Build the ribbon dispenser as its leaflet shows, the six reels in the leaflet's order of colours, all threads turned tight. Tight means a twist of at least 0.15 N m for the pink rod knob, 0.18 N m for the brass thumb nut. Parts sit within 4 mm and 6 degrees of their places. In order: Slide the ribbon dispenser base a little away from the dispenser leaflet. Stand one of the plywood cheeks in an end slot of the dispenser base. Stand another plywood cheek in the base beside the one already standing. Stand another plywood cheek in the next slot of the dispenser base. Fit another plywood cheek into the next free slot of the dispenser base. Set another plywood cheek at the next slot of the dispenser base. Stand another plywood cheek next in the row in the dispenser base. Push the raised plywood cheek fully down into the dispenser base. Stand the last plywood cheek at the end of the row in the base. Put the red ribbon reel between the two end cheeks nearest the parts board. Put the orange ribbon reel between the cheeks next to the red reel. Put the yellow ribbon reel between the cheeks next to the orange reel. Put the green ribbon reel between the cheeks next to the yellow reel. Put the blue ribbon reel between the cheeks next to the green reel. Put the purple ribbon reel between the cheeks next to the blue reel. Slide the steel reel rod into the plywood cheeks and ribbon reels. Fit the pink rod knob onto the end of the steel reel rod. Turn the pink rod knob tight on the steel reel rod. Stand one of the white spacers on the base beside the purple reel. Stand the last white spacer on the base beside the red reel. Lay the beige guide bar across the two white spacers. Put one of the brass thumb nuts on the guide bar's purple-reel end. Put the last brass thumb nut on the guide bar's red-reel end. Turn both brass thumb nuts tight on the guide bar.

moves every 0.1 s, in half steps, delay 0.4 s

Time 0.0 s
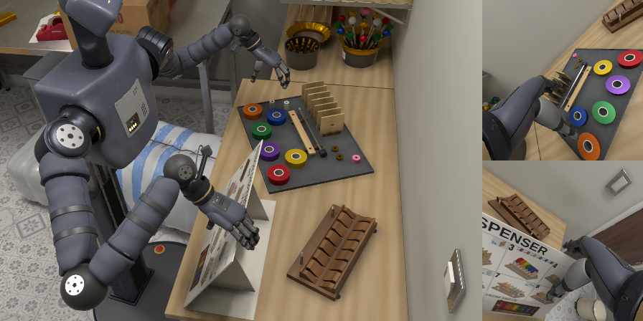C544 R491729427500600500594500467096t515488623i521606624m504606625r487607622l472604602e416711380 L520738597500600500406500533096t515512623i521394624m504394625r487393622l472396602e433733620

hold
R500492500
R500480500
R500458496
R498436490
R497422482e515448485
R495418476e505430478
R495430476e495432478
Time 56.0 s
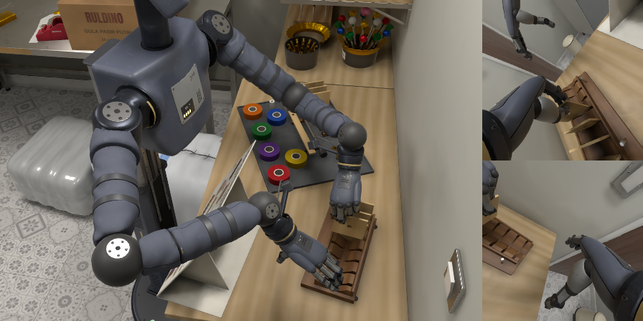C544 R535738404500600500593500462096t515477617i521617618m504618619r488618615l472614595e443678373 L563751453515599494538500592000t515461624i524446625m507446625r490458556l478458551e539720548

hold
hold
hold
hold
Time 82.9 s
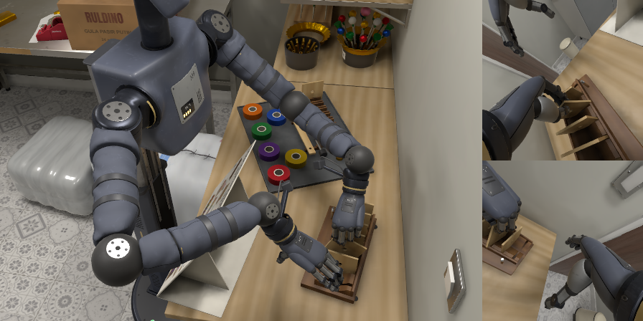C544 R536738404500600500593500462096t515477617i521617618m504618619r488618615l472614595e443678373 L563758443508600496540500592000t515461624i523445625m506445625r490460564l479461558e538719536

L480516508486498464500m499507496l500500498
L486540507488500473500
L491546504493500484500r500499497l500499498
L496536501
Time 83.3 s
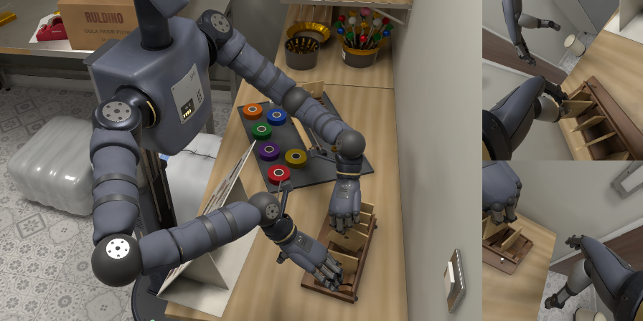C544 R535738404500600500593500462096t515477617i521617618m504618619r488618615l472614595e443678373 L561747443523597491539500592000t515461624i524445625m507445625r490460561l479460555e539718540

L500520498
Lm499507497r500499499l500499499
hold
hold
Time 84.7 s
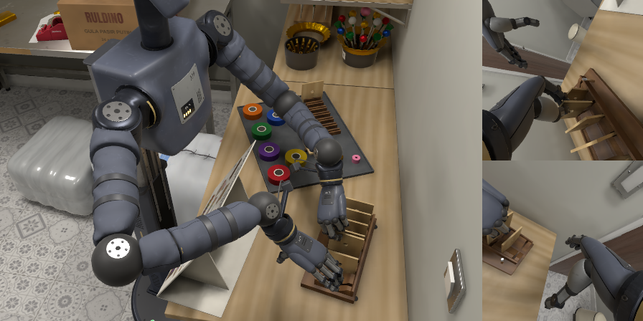C544 R535738404500600500593500462096t515477617i521617618m504618619r488618615l472614595e443678373 L559756444539591483539500592000t515461624i524445625m506445625r490457556l478458551e532728547

L499504504497502497500
L497508505493504496500
L495518505493502496500e499504524
L498524502494500499500e503500521
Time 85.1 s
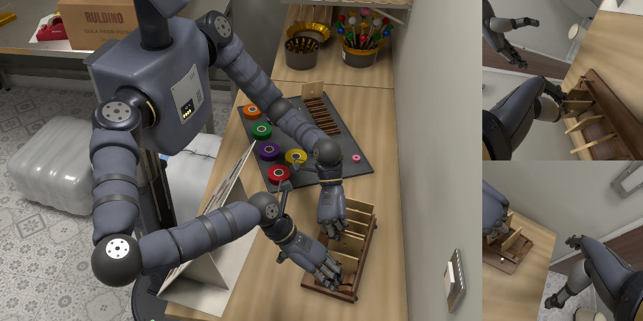C544 R535738404500600500593500462096t515477617i521617618m504618619r488618615l472614595e443678373 L559756444539591483539500592000t515461624i524445625m506445625r490457556l478458551e527731545

L502528500
L502530500
L500528500
L498522500t501490496i498505498m500506497
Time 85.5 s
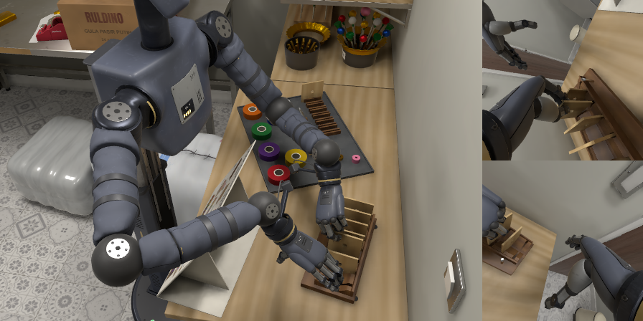C544 R535738404500600500593500462096t515477617i521617618m504618619r488618615l472614595e443678373 L559758444540589479540503592000t515461624i524445625m506445625r490457556l478458551e527732548

L498512500500502498500t500497499i499502499m500502499
Lt500501500i500499500m500499500
Lt500502500i501498500m500498500
L500498500t500503500i501497500m500496500
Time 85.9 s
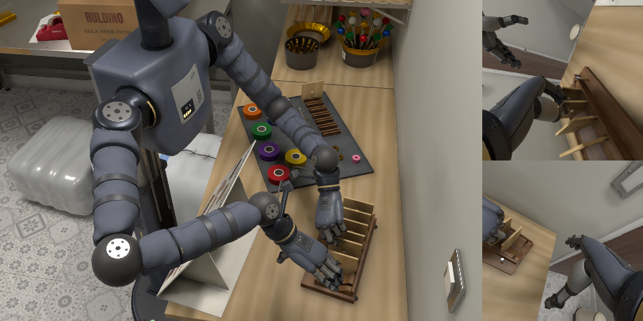C544 R535738404500600500593500462096t515477617i521617618m504618619r488618615l472614595e443678373 L559764444541589478540504592000t515461624i524445625m506445625r490457556l478458551e526733549

L500484500t500504500i500496500m500496500
L500466502t500505500i500495500m500495500r500502504l500501501
L501442515500498502500l501502505
L501430533500496502500r500502507l500501504
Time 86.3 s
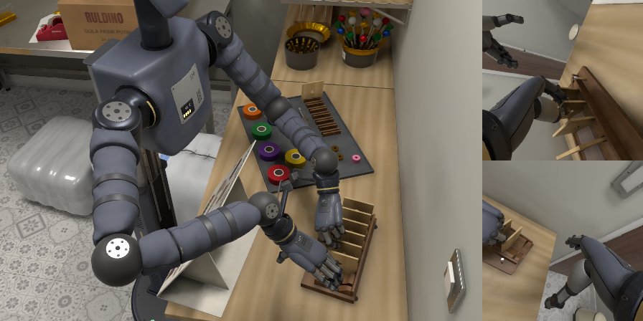C544 R535738404500600500593500462096t515477617i521617618m504618619r488618615l472614595e443678373 L559765444541589478541504591004t515462624i524444625m507444626r490457556l478458551e526733549

L502448574500492502500i499499500r500500504l500501503
L500478611502488502500r500500504l500500502
L499498633502488502500
L498504637502488502500l500500502
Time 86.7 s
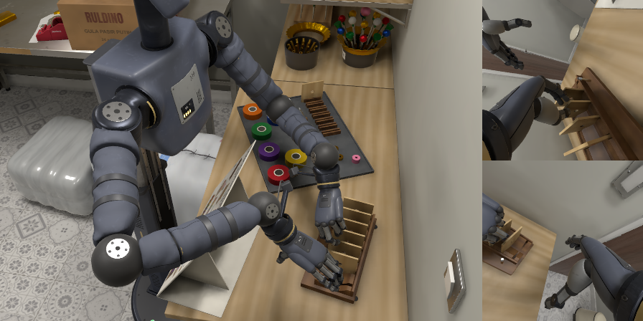C544 R535738404500600500593500462096t515477617i521617618m504618619r488618615l472614595e443678373 L559758445541589478540504591013t515467624i524439625m507439625r490459559l478460553e528732550

L498506635502486502500r500500502e464488625
L499506633502486502500l500500502e458476624
L499506633502486502500r500501502l501501502e455460627
L500506635504486501500e455442627
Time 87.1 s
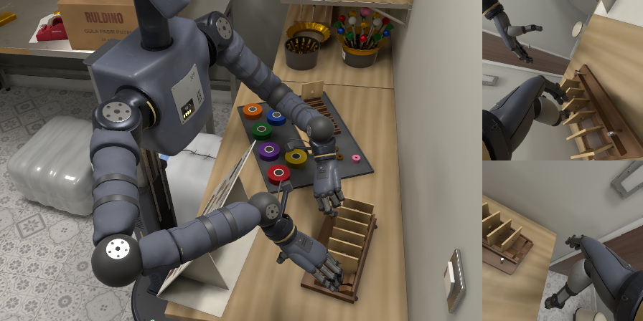C544 R535738404500600500593500462096t515477617i521617618m504618619r488618615l472614595e443678373 L559751466541589481534504594015t515468624i523438625m507438625r490459564l478460556e527731568

L500506635503488503500e453426625
L501504633502488502500
L499504623502488502500
L499504613502488500500
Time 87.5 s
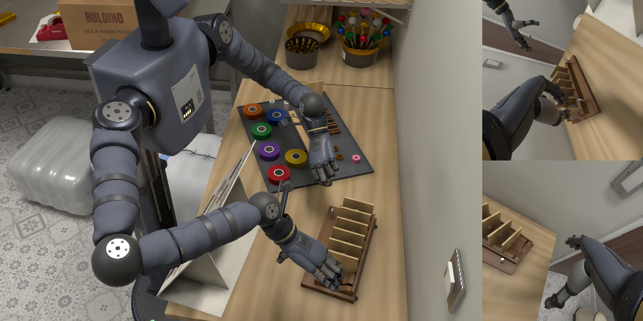C544 R535738404500600500593500462096t515477617i521617618m504618619r488618615l472614595e443678373 L559752495542590486524504597015t515468624i523438625m507438625r490459566l478461559e518726596

L499504596502490500500e489362567
L500504574502492502500e497388542
L499504557502494502500e480440526
L500504553502494500500e455490519
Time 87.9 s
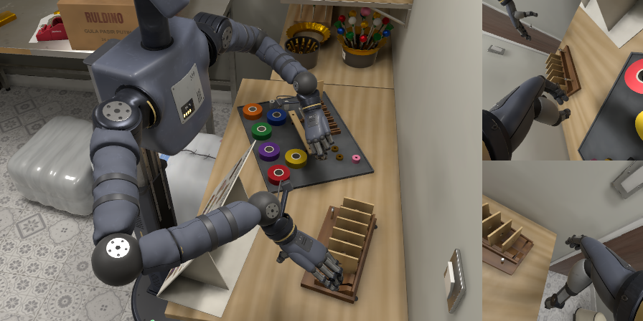C544 R535738404500600500593500462096t515477617i521617618m504618619r488618615l472614595e443678373 L559753523541591491515503599015t515468624i523438625m507438625r490460567l479461559e509707621

L499502557502494500500e431524515
L500502582502492500500e393558509
L499504615502490500500e360584495
L497506633503488503500e360590477
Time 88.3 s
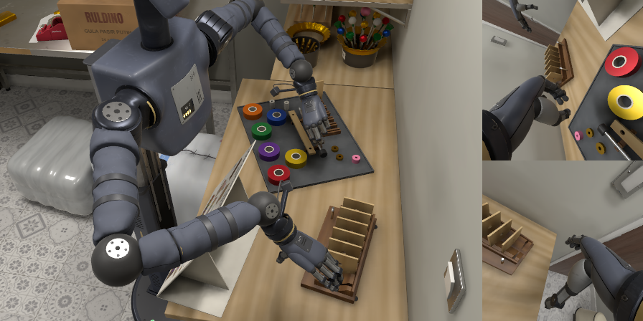C544 R535738404500600500593500462096t515477617i521617618m504618619r488618615l472614595e442678373 L559754540541591493509503600015t515468624i523438625m507438625r490460567l479461559e506684631

L498504635503486503500e390568471
L501504633502486502500e420546472
L501506633502486502500e444532475
L501506633503486503500e463530475
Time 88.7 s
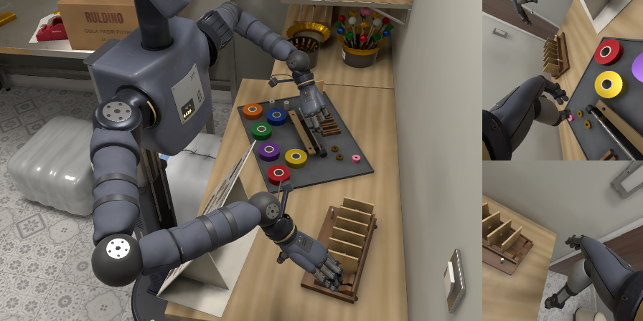C544 R535738404500600500593500462096t515477617i521617618m504618619r488618615l472614595e443678373 L559754557541591496503503600015t515468624i523438625m507438625r490460567l479461559e484695633

L501506633503486503500e481518485
L501506633502486502500
L501506633503488503500
L502508628503488503500
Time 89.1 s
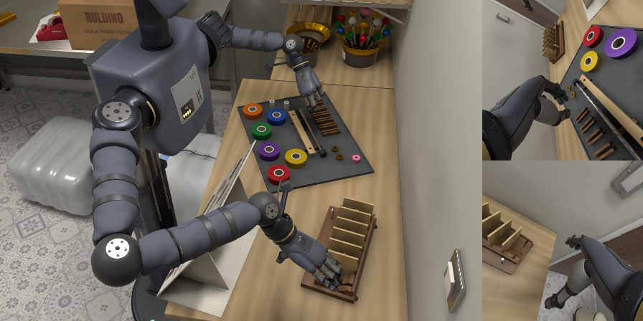C544 R535738404500600500593500462096t515477617i521617618m504618619r488618615l472614595e443678373 L558755586540592501493502600015t515468624i523438625m507438625r490460567l479461559e464706627

L502510617503488503500
L502518584502490502500
L502526548
L502522517502498500500
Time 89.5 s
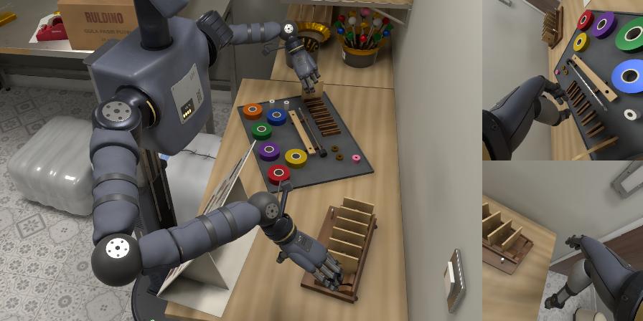C544 R535738404500600500593500462096t515477617i521617618m504618619r488618615l472614595e443678373 L558756615538592505484501599015t515468624i523438625m507438625r490460567l479461559e462708626

L501510504
hold
hold
hold
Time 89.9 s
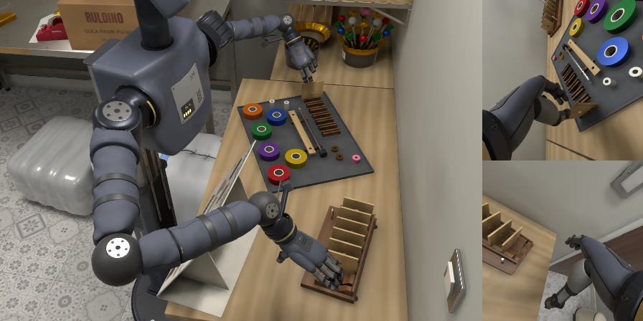C544 R535738404500600500593500462096t515477617i521617618m504618619r488618615l472614595e443678373 L558760633536593508478500597015t515468624i523438625m507438625r490460567l479461559e466708627

L500514498
L500528498t500496500i500503500m500505500e502504498
L500534498t500495500i500504500
L500530500i500504500m500505500
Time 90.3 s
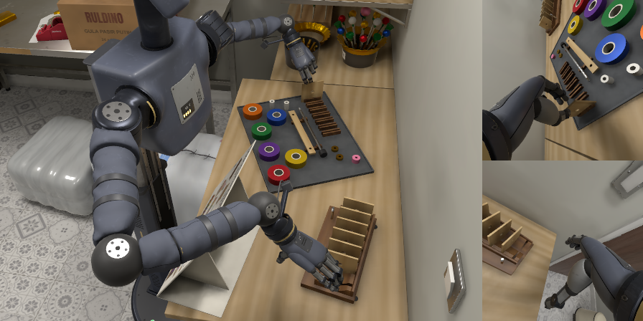C544 R535738404500600500593500462096t515477617i521617618m504618619r488618615l472614595e443678373 L558761634537593509477499597015t515468624i523438625m507438625r490460567l479461559e466708626

L498520500t500496500i500504500m500506500
Lt500496500i500504500m500506500
Lt500496500i500504500m500506500
Lt500501500i500505500m500500499
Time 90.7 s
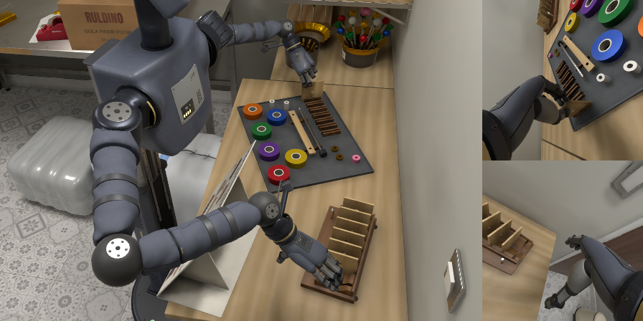C544 R535738404500600500593500462096t515477617i521617618m504618619r488618615l472614595e443678373 L558767634536593509477499597008t515464624i523441625m507442626r490460567l479461559e467709626

Li500505500
L500498500t501492498i500502499m499505498r500500499
L500484500t501485495i499503498m499508497r500500497l500499498
L501468496t502481493i498504497m499509496l501500497
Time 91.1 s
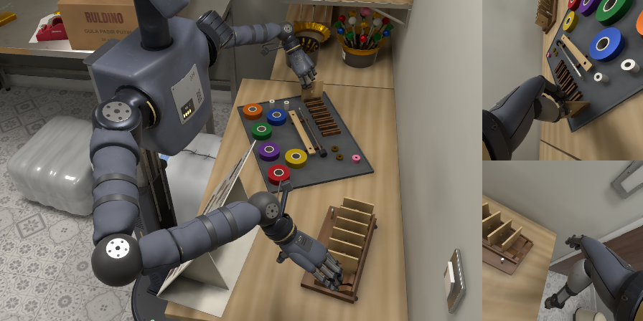C544 R535738404500600500593500462096t515477617i521617618m504618619r488618615l472614595e443678373 L558768634537593509477499597002t515463625i524445625m507446627r490460567l479461559e467710625

L500456471500502500500t502483494i498506497m499509496r500500497
L499452440500504500500r500500497l501500497
L496460409500508500500
L497472387500510500500t501485495r500500497l500500498e480496498
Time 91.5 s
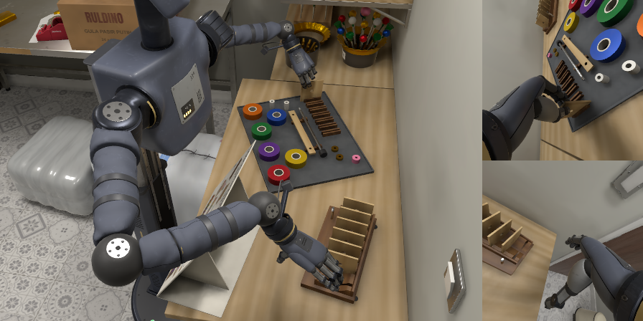C544 R536738404500600500593500462096t515477617i521617618m504618619r488618615l472614595e443678373 L558766634536593509477499597001t515462625i524446625m506447626r490460565l479461558e466710626

L496480370498512500500r499500497l500500498e486498499
L496480362498512500500e498500500
L495480359498512500500m499509495r500499497l500499498
L495478359498512500500
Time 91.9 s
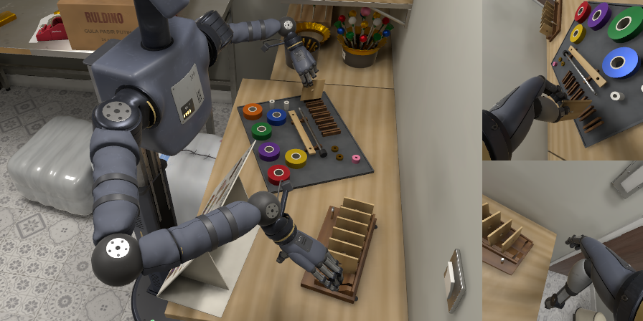C544 R535738404500600500593500462096t515477617i521617618m504618619r488618615l472614595e443678373 L557758619537593508481499598000t515462624i523446625m506447626r491460562l479461555e463708626

L497478360498512500500
L497478360500512500500r499499499l500499499
L497478360500514500500
L496478362498514500500
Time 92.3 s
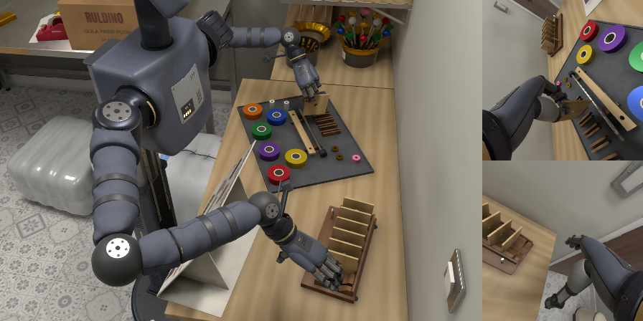C544 R535738404500600500593500462096t515477617i521617618m504618619r488618615l472614595e443678373 L556754590537593505490499599000t515462625i523446625m506447626r490460558l479460553e462708626

L497478360498512500500r500499499l500499499
L496478362498512500500
L496480370498512500500e615518464
L498482381498512502500e598546438
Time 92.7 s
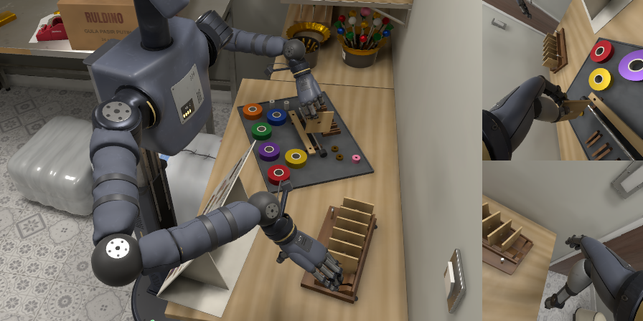C544 R535738404500600500593500462096t515477617i521617618m504618619r488618615l472614595e443678373 L556749560537593502499499600000t515462625i523446625m506448626r490459557l478459552e473709627

L499480377498512502500e587574407
L497478366498512500500e586580380
L497478360500512500500e584570365
L497478358500512500500e577552357
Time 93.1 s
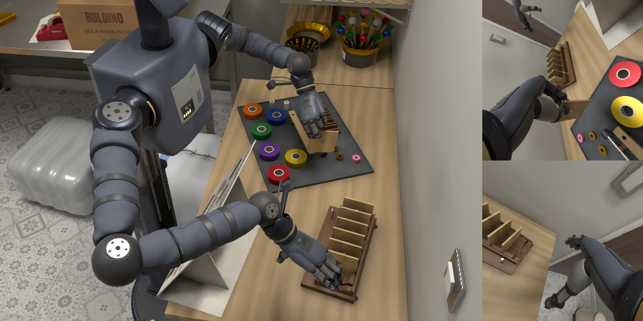C544 R535738404500600500593500462096t515477617i521617618m504618619r488618615l472614595e443678373 L554745531537593498508499600000t515462625i523446625m506448626r490458556l478458551e497710623

L495478357498512500500e565536355
L495476359498512500500e555522357
L494476361498514500500t500485495i499506498m500510495r500499499e546508359
L494478361498514500500
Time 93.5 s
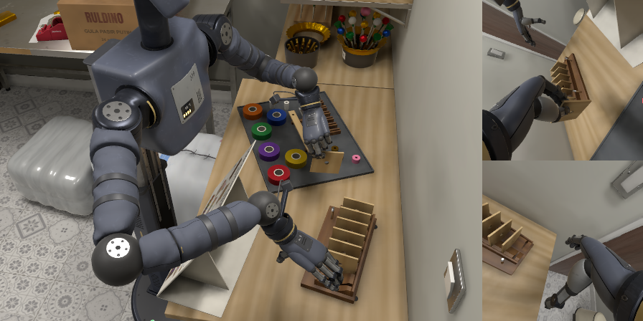C544 R535737404500600500593500462096t515477617i521617618m504618619r488618615l472614595e443678373 L554740503536593495516499599000t515462625i523446625m506448626r490458556l478458551e515725600

L496480362498512500500
L497482360498512500500
L495494366498512500500e533454399
L495510376498510500500e527452416
